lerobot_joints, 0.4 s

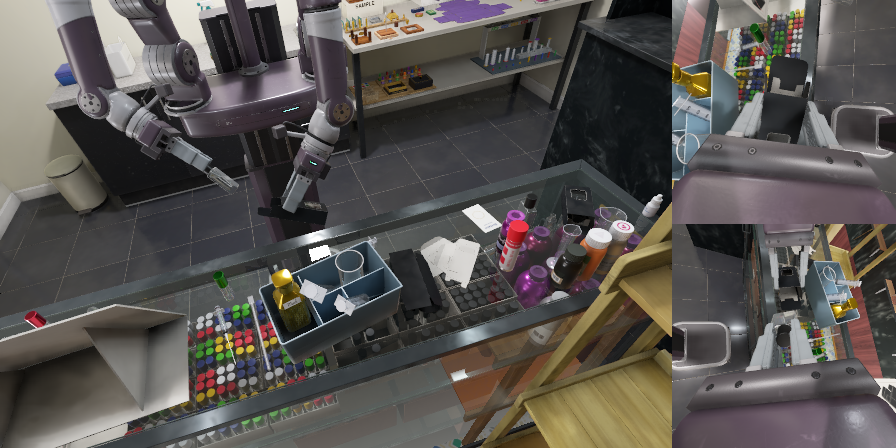R joints 28 6 25 132 75 52 -18, 351 -152 245, 34 68 -65, 88 2 48, 21. L joints -8 25 31 112 108 38 -15, 425 7 144, 26 -63 -73, -93 3 -36, 55. Torso joints 940. Base. Camera 1073 14 682, -70 10 -70, 24 96 -11
{"right_j1.pos": 28.1, "right_j2.pos": 6.1, "right_j3.pos": 24.8, "right_j4.pos": 131.9, "right_j5.pos": 74.9, "right_j6.pos": 52.0, "right_j7.pos": -17.6, "right_grip.pos": 22, "left_j1.pos": -7.7, "left_j2.pos": 25.2, "left_j3.pos": 31.3, "left_j4.pos": 111.8, "left_j5.pos": 108.0, "left_j6.pos": 38.2, "left_j7.pos": -15.4, "left_grip.pos": 59, "t1.pos": 939.7, "forward.pos": 0.0, "left.pos": 0.0, "turn_left.pos": 0.0}

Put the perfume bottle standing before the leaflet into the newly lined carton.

{"right_j1.pos": 28.2, "right_j2.pos": 6.3, "right_j3.pos": 24.7, "right_j4.pos": 131.7, "right_j5.pos": 74.6, "right_j6.pos": 52.1, "right_j7.pos": -17.4, "right_grip.pos": 16, "left_j1.pos": -18.0, "left_j2.pos": 48.0, "left_j3.pos": 2.5, "left_j4.pos": 109.2, "left_j5.pos": 57.3, "left_j6.pos": 19.9, "left_j7.pos": 52.4, "left_grip.pos": 54, "t1.pos": 939.7, "forward.pos": -0.2, "left.pos": 0.1, "turn_left.pos": 0.0}
